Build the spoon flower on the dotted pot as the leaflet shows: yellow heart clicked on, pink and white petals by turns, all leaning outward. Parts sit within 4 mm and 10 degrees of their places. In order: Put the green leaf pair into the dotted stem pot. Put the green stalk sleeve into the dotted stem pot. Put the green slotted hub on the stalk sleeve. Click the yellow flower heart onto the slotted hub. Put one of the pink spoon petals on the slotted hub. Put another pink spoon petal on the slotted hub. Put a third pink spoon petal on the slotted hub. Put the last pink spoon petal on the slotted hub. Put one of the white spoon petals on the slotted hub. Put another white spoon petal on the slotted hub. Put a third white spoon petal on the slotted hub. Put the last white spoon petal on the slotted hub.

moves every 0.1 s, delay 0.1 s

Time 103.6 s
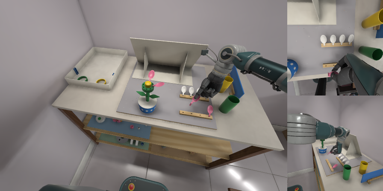C550 R565608335435560453551580532000t516538624i517553626m507545562r490543556l478541551e606546271

R482483498499529500500
R482483497499530500500e508490487
R482484498499530500500e506488489
R481484498498530499500
R481484497498529500500
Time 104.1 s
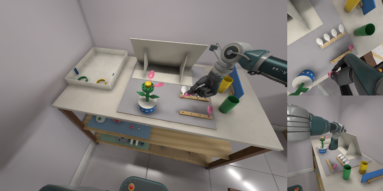C550 R554600336420560494560580498000t516538624i517553626m507545562r490543556l478541551e611541264

R481483497499529500500
R481484497499529500500
R480484498499530500500
R480484498498530500500t503510497l500501500
R479484498498529500500
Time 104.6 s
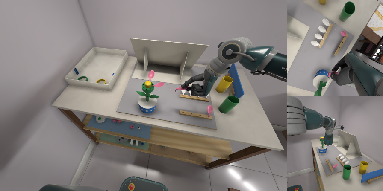C550 R545592337427560533551580468000t516538624i517553626m507545562r490543556l478542551e612536261

R479484498499529501500
R479485498499529501500e493483505
R479484498499530501500
R478484498499530500500
R477484499499530501500
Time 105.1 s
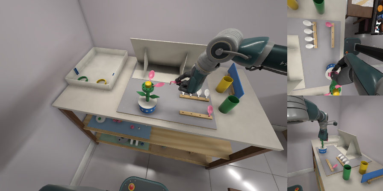C550 R536584338452560564527580446000t516538624i517553626m507545562r490543556l478542551e607527265

R477484499499529501500
R478485500499529501500
R478484500500530501500
R478484500500530501500e472474516
R477484500500530501500
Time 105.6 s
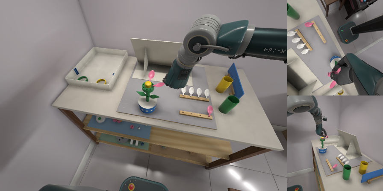C550 R528577339484560579499579439000t516538624i517553626m507545562r490543556l478542551e599519272

R477484501500529501500
R477485501500529501500
R477484502500530501500
R477484502500530501500
R477484503500530501500
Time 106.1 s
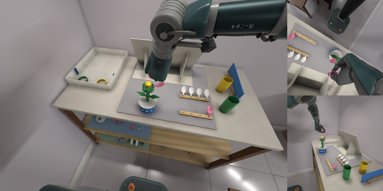C550 R517568340527560575465579449000t516538624i517553626m507545562r490543556l478542551e579505281

R478484503501529500500
R478485503501529500500
R478486503501529500500
R478490504501530501500
R478494504501529501500e459494507
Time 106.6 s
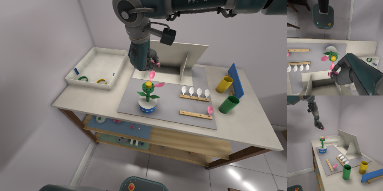C550 R508561342560560553444579474000t516538624i517553626m507545562r490543556l478542551e559499285

R478500504501529500500
R479505504502529500500e464508512
R479512505502529500500e471522519
R480518505501529500500e475532523
R480523505501529500500e476537523
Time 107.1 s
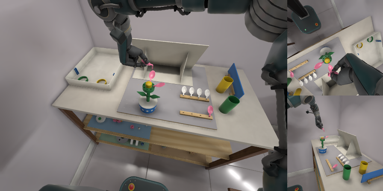C550 R500564343577560521438578503000t516538624i517553626m507545562r490543556l478542551e545502290

R481526504502529500500e477538521
R482528504502527500500e480540518
R485529503501523500500e483540516
R490528502501515500500e490536513
R495524500501507500500e497528509
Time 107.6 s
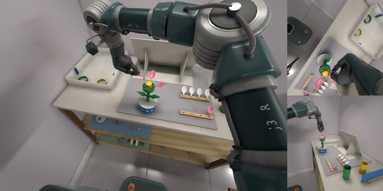C551 R492578344579560485446578531000t516538624i517553626m507545562r490543556l478542551e535520300

R499514499e501517505
hold
hold
hold
hold
hold
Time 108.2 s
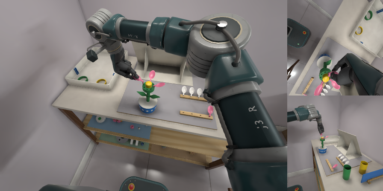C551 R491583344578560484447578534000t516538624i517553626m507545562r490543556l478542551e534528302

hold
hold
hold
R501500498
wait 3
R501501500502501499500
R501503501504502498500
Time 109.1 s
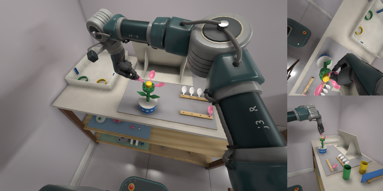C551 R491583344578560484448578535000t516538624i517553626m507545562r490543556l478542551e535528302

R501504501e498496499
R500503500e497494498
R500502499e498495498
R500502498e499498499
R500501498e499497499
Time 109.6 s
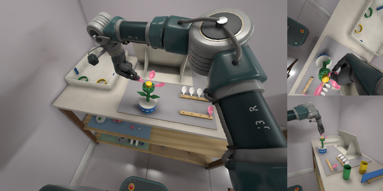C551 R492585344579559484449578537000t516538624i517553626m507545562r490543556l478542551e534525301

Re499497499
R500500499499500501500t504510497
R500500499496500501500
R501500501494500502500e499513504
R501501503492500503500
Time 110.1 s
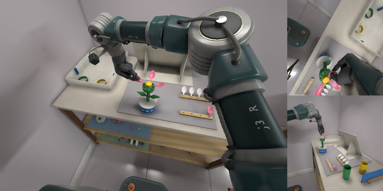C551 R492585345578560482448578534000t518538624i517553625m507545562r490543556l478542551e534527302

R501502503492500503500e497519505
R501501502493500503500
R500501500495500501500
Rt501510496
R500500499
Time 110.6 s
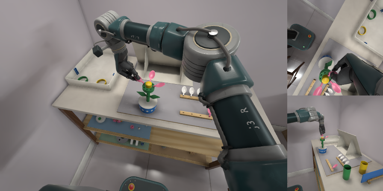C551 R492586346576560475445579526000t518538624i517553625m507545562r490543556l478542551e533532303

hold
hold
hold
hold
R499501500495497500500
R499504500490494500500
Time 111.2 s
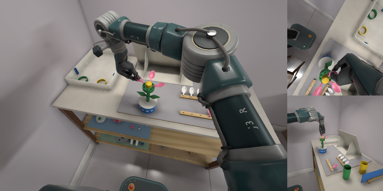C551 R492586346576560475445580525000t517538624i517553625m507545562r490543556l478542551e532532303

R498506500491495499500
R498505499496498498500
R499502499
hold
hold
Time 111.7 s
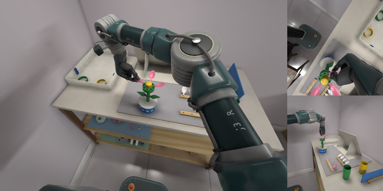C551 R492588346578556474445583514000t517538624i517553625m507545562r490543556l478542551e527536303

hold
Rt501505498i500495498
Rt500499500i500499500
Ri500501500
Rt500499500i500502500
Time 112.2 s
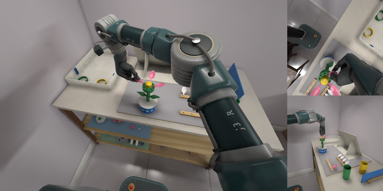C551 R492588346578556474445582515000t517536624i517554626m507545562r490543556l478542551e527536303

Rt500498500i500502500
Rt500497500i500503500
Rt499493500i499508500m500499504r500499504l501498502
Rt499495500r500499503l500499503
Rm500499508r500498506l501498505
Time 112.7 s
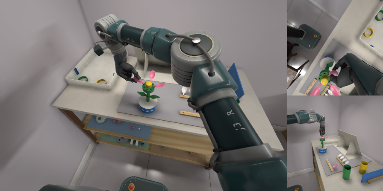C551 R492588346578556474445582515006t516531624i517561626m507544565r490542558l478541552e527536303

Ri499502500m500500505r500499504
Rl500500502
Rt499499501m499500502r500500502l500500502
R496496500m499500502r500500502
R489491502t499500500m500500502r500500502
R484480502500498500500m500500502r500500502l500500501
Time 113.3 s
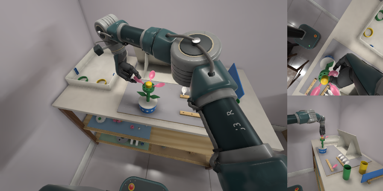C551 R492587346578556473445582515010t515529625i516564626m506544572r490541563l478540558e526536303

R483469500500494500500m500500502
R492463493500488500500l501500501
R506466482501480500500r500500501
R518470475501474500500
R523471471500471500500
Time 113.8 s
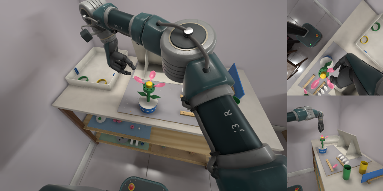C551 R488572344582557490444582504009t515530624i516564626m506544574r490541566l479540559e528525300

R523474472500471500500
R522479475500471500500
R523486480500471500500
R524492484499471500500e539485490
R525499487499471500500e540488489
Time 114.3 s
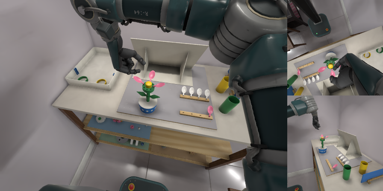C550 R499562334576556532449583476010t515529624i516564626m506544574r490541566l479540559e549515297

R524505490499471500500
R525510494500470501500
R525513497500470501500
R526514498500471500500
R525515498499471500500
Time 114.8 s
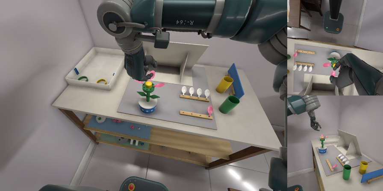C550 R509565332553557563465582455010t515529624i516564626m506544574r490541566l479540559e566515293

R525515498499471500500
R525515499500471500500
R526515500500471500500
R526515500500470500500e543528477
R526515501500470500500
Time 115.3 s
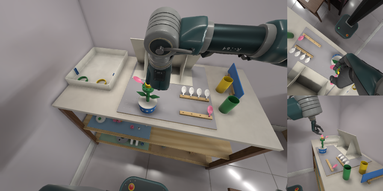C550 R521573333515557581492582444010t515529624i516564626m506544574r490541566l479540559e588524285

R525515501500471500500
R525514502500471500500
R524515501499470500500
R525515502500470500500
R525515503500470500500
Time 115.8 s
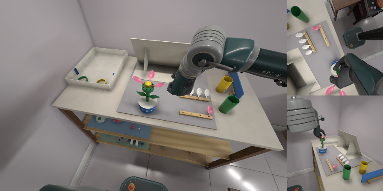C550 R534581333469558576523582447010t515529624i516564626m506544574r490541566l479540559e609539267

R525515503500470500500
R524514503500470500500
R524514504500470500500e511510480
R524514505500470500500
R524515505500470500500
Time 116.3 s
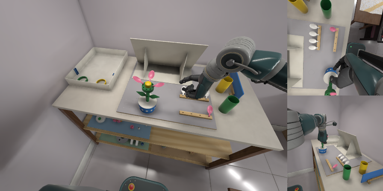C550 R544588334438557554544582463010t515529624i516564626m506544574r490541566l479540559e615545257

R523515504500470500500
R523515504500470499500
R522515504501470499500
R521515505501470500500
R521515505501470500500
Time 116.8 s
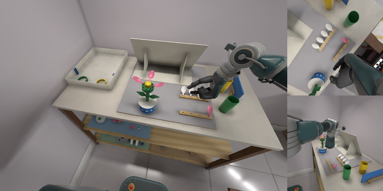C550 R557597335419558512557582493010t515529624i516564626m506544574r490541566l479540559e616551256

R521514505500470499500
R521515504500470499500
R520515504500471499500e490503518
R520515504501471500500e489502519
R519514504501470500500e487500521
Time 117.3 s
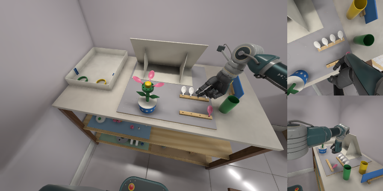C550 R569605336424558470553582521010t515529624i516564626m506544574r490541566l479540559e611553264

R520515504501470499500e486502521
R519515504501470499500e485502521
R519515503501470499500
R519514503501470499500
R519515502500470499500
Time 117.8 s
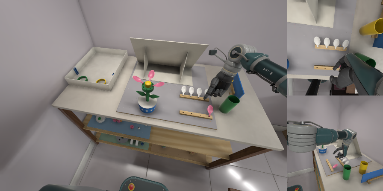C551 R580611336449558436536581546010t515529624i516564626m506544574r490541566l479540559e604553274

R517516502500472499500
R516518502501474500500
R512519501501479500500
R507521500501487500500
R502517499500494499500
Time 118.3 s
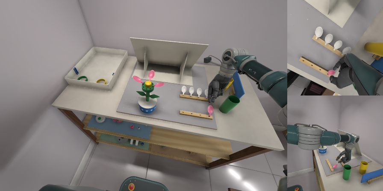C551 R590620337480558421513581556010t515529624i516564626m506544574r490541566l479540559e598557281

R500510498
hold
R499499499501500500500
hold
hold
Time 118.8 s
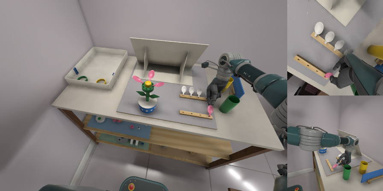C551 R591624337483558421512581557010t515529624i516564626m506544574r490541566l479540559e597559281

hold
hold
hold
R497499499
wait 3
R496503492
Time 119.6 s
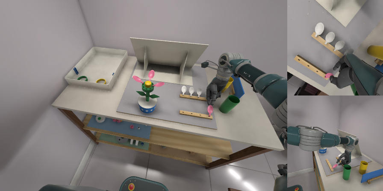C551 R590624337483558421512581557010t515529624i516564626m506544574r490541566l479540559e597559281

R494507485
R494509482
R495508486
R496505492
hold
